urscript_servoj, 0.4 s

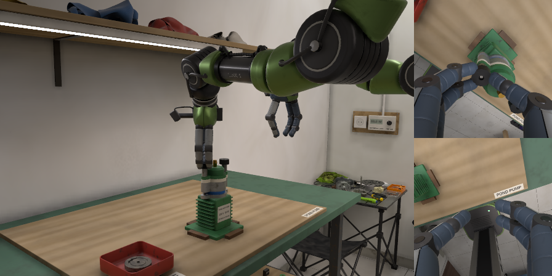R joints 8 16 93 41 -100 107, 572 -220 255, 0 0 -100, -25 -97 0, 32, tips 0 -25 145, 12 24 147, -12 24 147. L joints -14 24 71 27 -65 135, 641 40 195, -1 1 -100, 59 -80 -1, 12, tips 0 15 143, 12 -15 146, -12 -13 145. Torso joints 834. Base. Camera 60 715 366, 64 -76 -12, -76 -65 0
servoj([0.1428, 0.2756, 1.6245, 0.7112, -1.7489, 1.8645]) # right
rq_move(190) # right
set_thumb([0.000, -0.025, 0.145]) # right
set_index([0.012, 0.024, 0.147]) # right
set_middle([-0.012, 0.024, 0.147]) # right
servoj([-0.2382, 0.4207, 1.2391, 0.4636, -1.1419, 2.3615]) # left
rq_move(230) # left
set_thumb([0.000, 0.015, 0.143]) # left
set_index([0.012, -0.015, 0.146]) # left
set_middle([-0.012, -0.013, 0.145]) # left
set_torso([0.834])
set_base([0.000, 0.000, 0.0000])

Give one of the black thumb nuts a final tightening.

servoj([0.1427, 0.2744, 1.6262, 0.7111, -1.7492, 1.8650]) # right
set_thumb([0.000, -0.025, 0.146]) # right
servoj([-0.1975, 0.5310, 1.0662, 0.6826, -1.4537, 1.7402]) # left
rq_move(254) # left
set_thumb([0.000, -0.022, 0.117]) # left
set_index([0.012, 0.017, 0.127]) # left
set_middle([-0.012, 0.017, 0.128]) # left
set_base([0.000, 0.000, -0.0001])
